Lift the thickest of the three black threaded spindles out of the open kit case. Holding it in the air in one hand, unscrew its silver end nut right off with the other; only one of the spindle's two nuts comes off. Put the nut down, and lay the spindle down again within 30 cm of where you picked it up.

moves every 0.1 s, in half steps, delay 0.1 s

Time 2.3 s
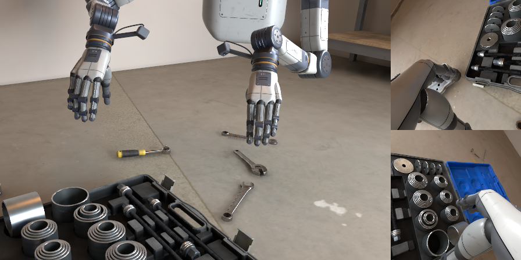C522 R444578474499600499487499401096t515488623i521606624m504606625r487607622l472604602e429527564 L536587469500600501513499599096t515512623i521394624m504394625r487393622l472396602e587561537

hold
Rm500498500
Ri498500500m500481499r500489501l500498501
Ri496500500m500456485r500458494l502476507
Ri495500500m502446462r502437467l506446496
Rm502461457r503451448l507440468
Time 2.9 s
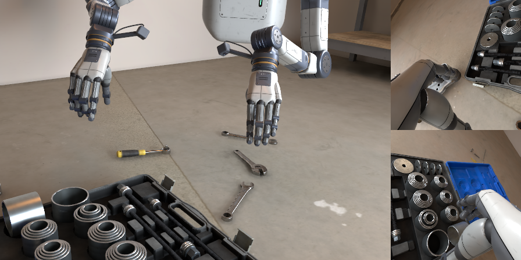C522 R444578474499600499487499401080t515488623i517606624m504560608r488560612l474575609e429527564 L536587469500600501513499599096t515512623i521394624m504394625r487393622l472396602e587561537

Ri498500500m502484470r502479458l505463455
Rl501490466
Rm500499494
Rm500500496r500500498l500502495
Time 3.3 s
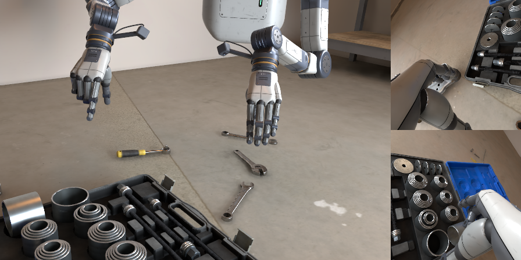C522 R444578474499600499487499401072t515488623i515605624m506544577r490539570l478538563e429527564 L536587469500600501513499599096t515512623i521394624m504394625r487393622l472396602e587561537

Rm500500497r500500498l500501497 Lt507496501i500497499m500499500
Rr500500498l501500498 Lt537473501i501491496m500491499r500496499
Rr500500498 Lt557443487i503475486m500478495r499487495l497496497
Rr500500498 Lt549419466i505470479m500462483r497472485l494491493
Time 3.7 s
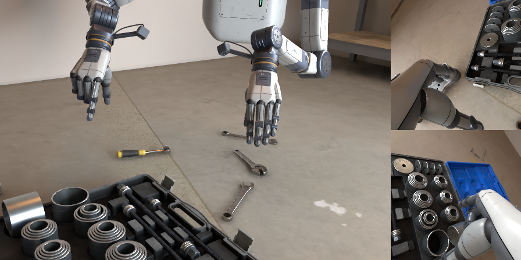C522 R444578474499600499487499401072t515488623i515606624m506544574r490539568l479539560e429527564 L536587469500600501513499599088t554486623i522384620m504383624r487388620l471395602e587561537

Lt509415454i504473478m500465480r496470480l490484486
Rr500501499 Lt484441465i503485485m500479484l491484485
Li501495495m500492492r498491492l495493493
Lt489491496i500500499m501499498l498497497
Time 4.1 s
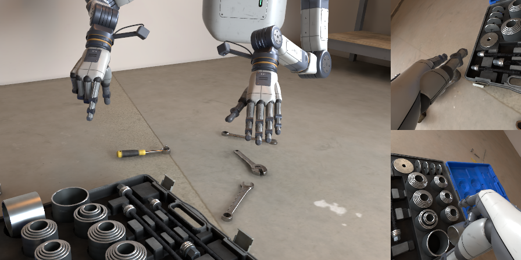C522 R444578474499600499487499401072t515488623i515606624m506544574r490540567l479539560e429527564 L536587469500600501513499599031t563401577i526361602m504349606r483358600l462380590e587561537

Li499518510m501510506r500504504l499498497
Lt502502501i498541510m501535514r502524514l501509505
Lt502503503i497550500m500556508r503547513l504529510
Lt502502501i498536491m500549496r503549503l506544503
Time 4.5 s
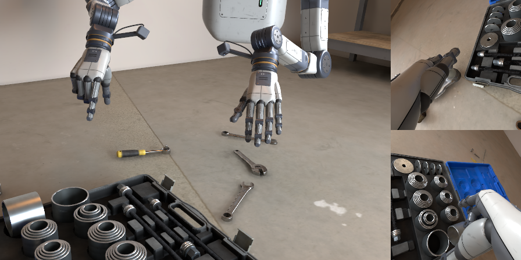C522 R444578474499600499487499401072t515488623i515606624m506544574r490540567l479539560e429527564 L536587469500600501513499599000t561401578i524403613m505387620r485384614l463394598e587561537

Lt504503501m500528492r502536493l505535495
Li500505497
Lt502503501m500504499
Lr500503498l501503498
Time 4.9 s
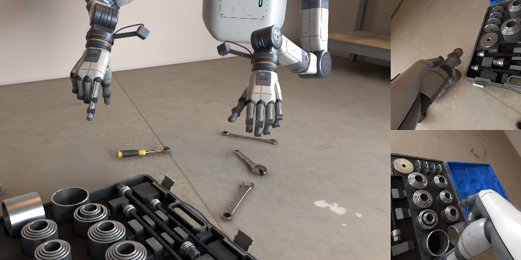C522 R444578474499600499487499401072t515488623i515606624m506544574r490540567l479539560e429527564 L536587469500600501513499599000t564403579i523419605m505415612r487420607l468429593e587561537

R500506500 L500506500
R500520500e500518500 L500520500e500518500
R500534500e500536500 L500534500e500536500
R500538500e498542500 L500540500e500544498
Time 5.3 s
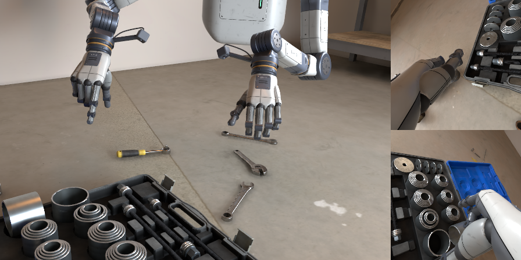C522 R444582474499600499487499401072t515488623i515606624m506544574r490540567l479539560e430531564 L536592469500600501513499599000t564404579i523419605m505416612r487422606l469431591e587565537

R500532500e498534500 L500530500e500536498
R500518500e500518500 L500516500e500520500
hold
hold
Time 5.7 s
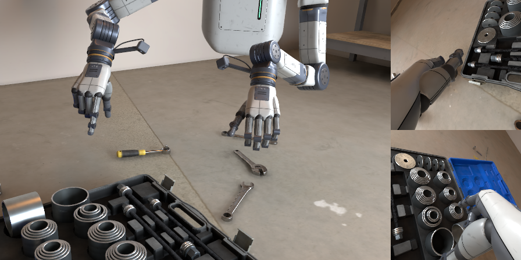C522 R444586474499600499487499401072t515488623i515606624m506544574r490540567l479539560e429536564 L536596469500600501513499599000t564404579i523419605m505416612r487422606l469431591e587570537

hold
hold
R504506498500504500500t500508502i500493502 L500502500504496504500
R510514498500508500500t500512501i500489501 L500504500506494510500e508498494
R514522496498510502500t500512501i500487501 L500504498508490514500e518496486
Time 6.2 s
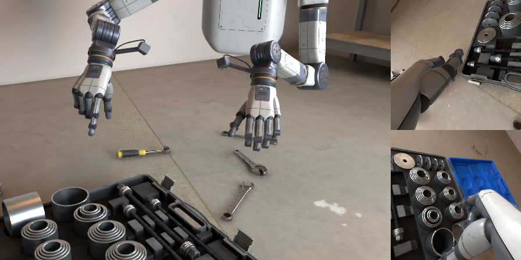C522 R445588474499600499484499401061t515495625i515598626m506544574r490540567l479539560e431538564 L536596469496600503511497599000t564405579i523419605m505416612r487422606l469431591e588569536

R518526496498512502500t500511500i500488500 L502504496512486518500e520494484
R524532496500516500500t500511500i500488500 L502506498516484522500e520494490
R526536494498518500500t500511500i500488500 L504506498516484524500
R526538492498518502500t500511500i500488500 L504506498516482526500
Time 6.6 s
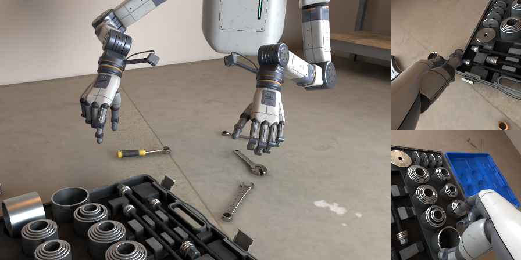C522 R450595473499600498473498404039t515509625i515582625m506544574r490540567l479539560e436546563 L536597469480597512500488599000t564405579i523419605m505416612r487422606l469431591e591568534

R526538494498518502500t500510500i500488500 L502508498516480526500
R526536494498518502500t500509500i500488500 L502508498516482524500
R526538494498520502500t500509500i500495500 L502508498516482524500e510500502
R526538492498520500500t500510500i500495500 L502508500518482526500e520496498
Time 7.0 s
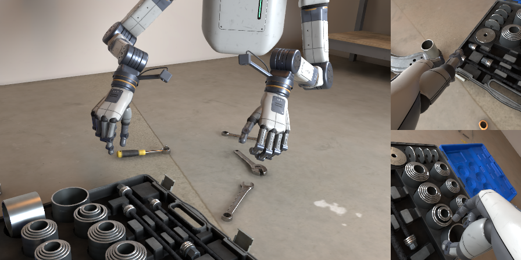C522 R456603471497600497459496409020t515521625i516569626m506544574r490540567l479539560e445555560 L536599469459589519490474596000t564405579i523419605m505416612r487422606l469431591e592569536

R526536492498518500500t500506498i500491498m500500499r500500499l500500499 L502508498518482526500e512498504
R526536492498518502500t500503500i500497500m501500500 L502508498516482526500
R526538494498518502500t501508498i501492498m500500499r500500499 L502510500516482524500
R526538494498518502500t501518495i502485495m500500497r500500497l500501498 L502510500516482524500
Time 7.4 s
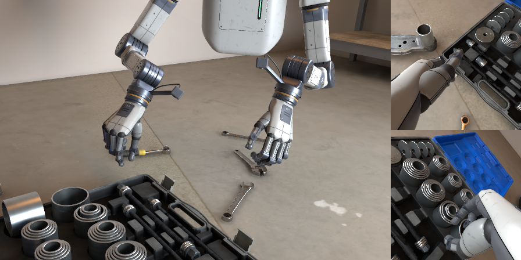C522 R461611470496600496447495416010t516529624i516563625m507544574r490540566l479539559e454561558 L535600469440577523483460590000t564405579i523419605m505416612r487422606l469431591e593569539

R528538495498518502500t500502500i500499500m499500500r500500501l500500501 L502510500518482526500e506502512
R528538495498520500500t499493502i498509502m500500502r500500501l500500501 L502508500518482526500e518498506
R528540495498520500500m500500502 L502508500516480524500e512500510
R526540492498518502500i499506501 L502510500516480524500
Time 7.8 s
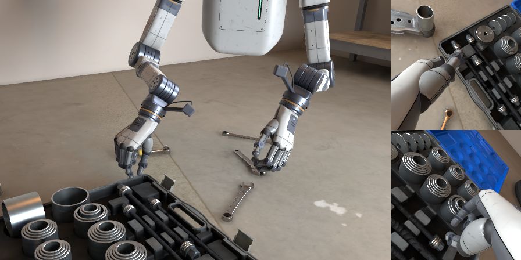C522 R467620468495600495435493424009t515530624i515564625m506544574r490540566l478539559e464566555 L535601469423560521480445581000t564405579i523419605m505416612r487422606l469431591e595569541

R526540492498518502500 L500512502516482526500
R526538494498518500500 L500510502516484524500
R524536494500516500500 L500508502516484522500e504500512
R520530494500514502500 L500506500512486520500e514498506
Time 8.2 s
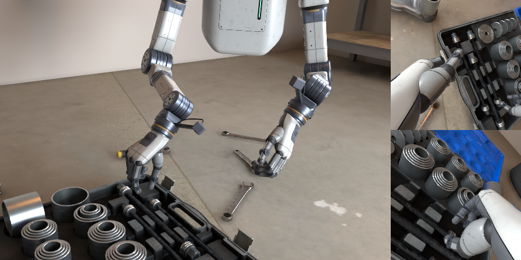C522 R473629467494600495425492434012t515528624i515565625m506544574r490540566l478539559e474569550 L535602469411542516481432571000t564405579i523419605m505416612r487422606l469431591e594570544

R516524496498512502500 L500506500510488516500
R512518498498508500500 L500506502508492510500
R508512498500504500500 L500502502506494506500
R504506500500502500500 L500502500502496504500
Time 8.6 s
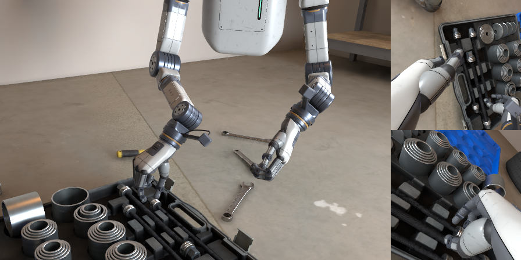C522 R475633466493600495421491439012t515528624i515565625m506544574r490540566l478539559e479569548 L534603469406533512483426565000t564405579i523419605m505416612r487422606l469431591e594570545

R502502500
hold
hold
R494512508
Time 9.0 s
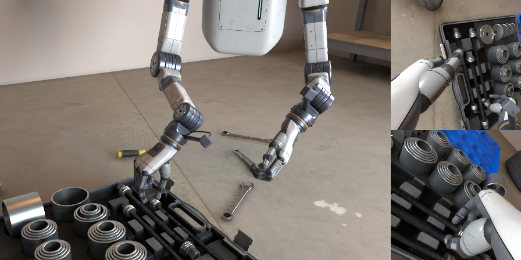C522 R476633466493600495421491439012t515528624i515565625m506544574r490540566l478539559e479569548 L534603469406532512483426565000t564405579i523419605m505416612r487422606l469431591e594570546

R490524518
R488538522
R490542516
R494536510
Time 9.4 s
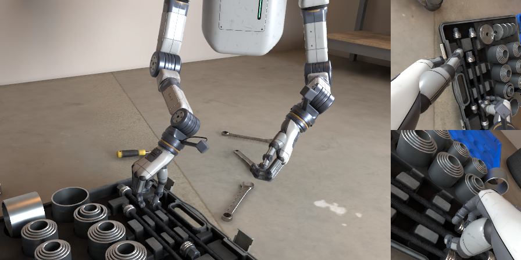C522 R473641470493600495421491439012t515528624i515565625m506544574r490540566l478539559e479569549 L534603469406532512483426565000t564405579i523419605m505416612r487422606l469431591e594570546

R498526504
R500512500
hold
hold
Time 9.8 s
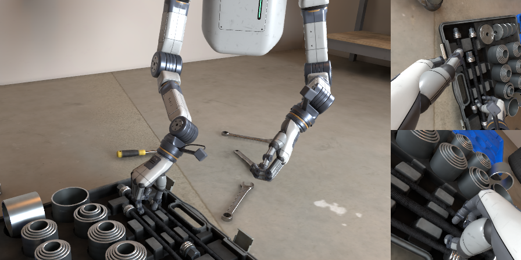C522 R473644470493600495421491439012t515528624i515565625m506544574r490540566l478539559e479569549 L534603469406532512483426565000t564405579i523419605m505416612r487422606l469431591e594570546

R500500500
R500502500
R500506500
R500508498
R500510500
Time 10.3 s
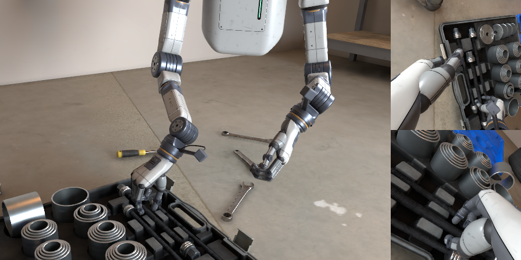C522 R473645470493600495421491439012t515528624i515565625m506544574r490540566l478539559e480569548 L534603469406532512483426565000t564405579i523419605m505416612r487422606l469431591e594570546

R500512500
R500512500
R500512500
R500512502
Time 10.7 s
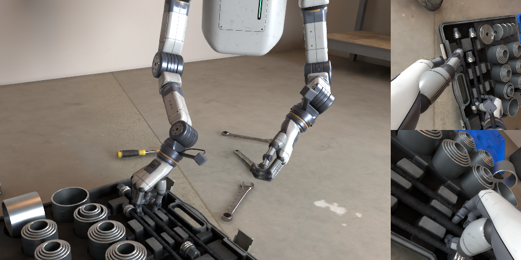C522 R473648470493600495421491439011t515529624i515565625m506544574r490540566l478539559e481569547 L534603469406532512483426565000t564405579i523419605m505416612r487422606l469431591e594570546

R500512500
R502514502
R502514502
R500500500t501498501
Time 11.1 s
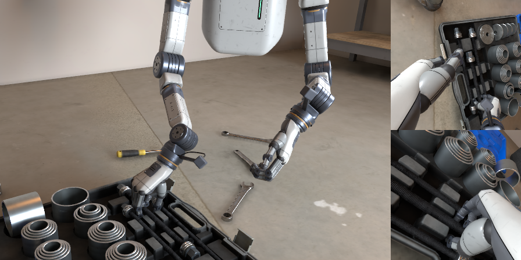C522 R473649470493600494421491439010t514529624i515565625m506544574r490540566l478539559e482569545 L534603469406532512483426566000t564405579i523419605m505416612r487422606l469431591e594570546

R498500504
hold
Rt501498500
hold
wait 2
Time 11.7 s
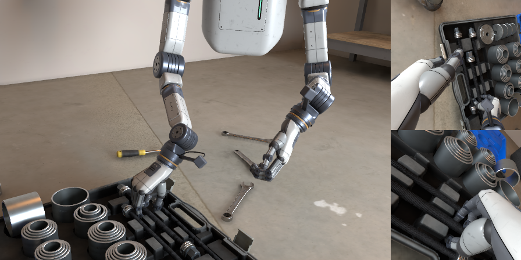C522 R473649470493600495421491439011t516528624i515565625m506544574r490540566l478539559e481569546 L534603469406532512483426565000t564405579i523419605m505416612r487422606l469431591e594570546

R500502500t499504500i500496500
R498504498
R498506498t499505500i500496500
R498508502t500505500i500496500
R498510504t501505500i501496500
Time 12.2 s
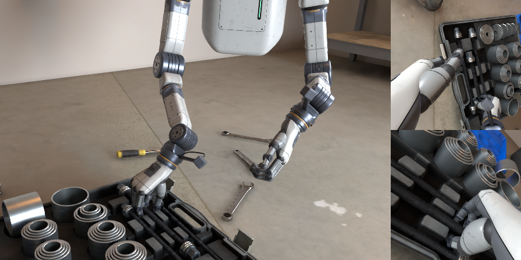C522 R473649470494600495421492439007t514530625i515561625m506544574r490540566l478539559e481569545 L534603469406532512483426566000t564405579i523419605m505416612r487422606l469431591e594570546

R496512504t501506500i500496500
Rt501507499i500496500
R496514504t502508499i500501500
Rt502509499i500501500
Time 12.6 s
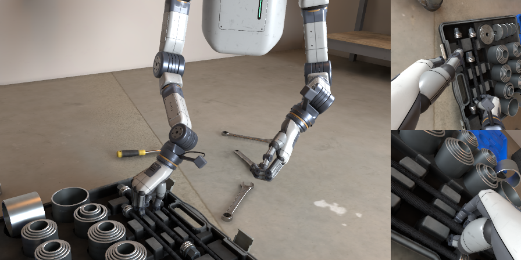C522 R473649469494600495421492439003t513532625i516558626m506544574r490540566l478539559e482569545 L534603469406532512483426566000t564405579i523419605m505416612r487422606l469431591e594570546

R496512506
R494510506t502507500
R494506506t502507500
R496502506t502508498i501492498
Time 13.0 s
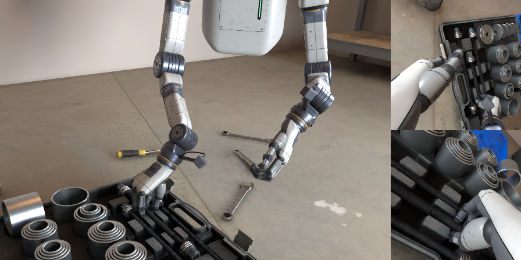C522 R473649469494600495421492439000t513537625i516559626m506544574r490540566l478539559e481569545 L534603469406532512483426566000t564405579i523419605m505416612r487422606l469431591e594570546

R494498504498502502500t503520491i503480492m500500497r500501498l500500498
R494490502488502494500t504531483i506469484r500500497l501500497 L498500500502498504500
R496482500478500486500t504533482i507468482m500500497r500500497 L496500498506494508500
R498478498472500479500t504531483m500500497r500500497l501501497 L494500498508490512500e502498500
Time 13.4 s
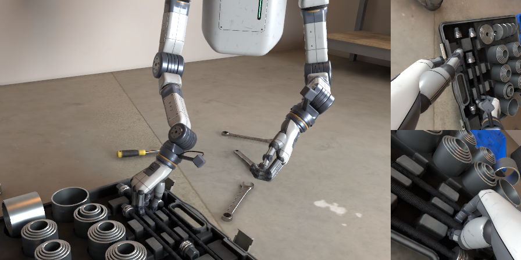C522 R473648470497599489420492440000t515542623i516555625m506544572r490540564l479539557e479570550 L534603469405530511484425564000t564405579i523419605m505416612r487422606l469431591e594570546

R500480500470500477500t504529484m500500497r500500497 L492500496510488516500e510498500
R498474500470500477500m500500497r500500497l500500498 L490500496512486520500e504500502
R498472500472500479500i506471484m500500497r500501497l500500498 L488498496514486522500e500500502
R498464498480500486500 L488498496514486522500e502498502
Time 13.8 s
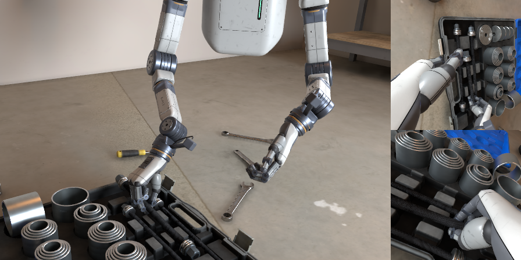C522 R473644470513594469419492442000t515543623i517553624m506544568r490540560l479540554e473570560 L532602468401517503488418556000t564405579i523419605m505416612r487422606l469431591e595570546

R500460502i506472484m500500497r500501497l500501498 L490500496514484520500e498500504
R504448500494502498500 L488500496514484522500e498500506
R510440502m500500497r500501498l500501498 L488500496514484522500e500500504
R522430504496504498500 L488498496514484522500e496502506
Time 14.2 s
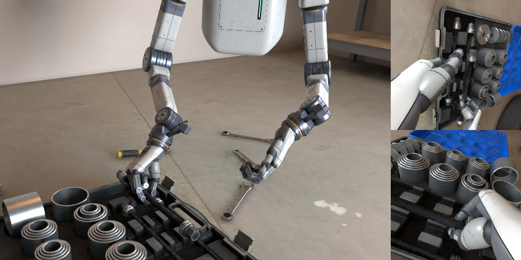C522 R474635470517591462418492443000t515543623i517553624m506544565r490542557l478541552e470569565 L529602466400500492497412546000t564405579i523419605m505416612r487422606l469431591e595570547

R534424507496508498500 L488498498516484522500e494502506
R548422511496510500500 L486498498516484522500e498500504
R556424513496512502500 L486500496514484522500e502500502
R564426513496514502500e534508499 L488500496514484522500e500500502
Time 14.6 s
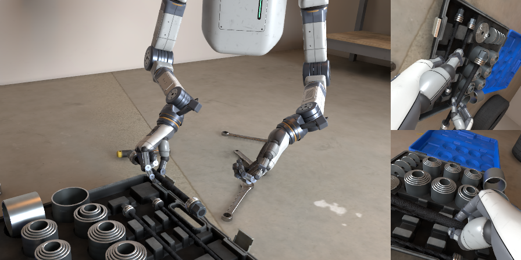C522 R482619472515590460415491448000t515543623i517553624m507544563r490543556l478541551e475570569 L527601465403485479507407536000t564405579i523419605m505416612r487422606l469431591e594570548

R568432513498514502500e518506480 L486498496514484520500e500500504
R574440515498514502500e515504466 L486498496514484522500e498500502
R578450517496516502500e517504456 L486498498514484522500e496500502
R572460515496514502500e527504460 L486498498514486520500e496502504
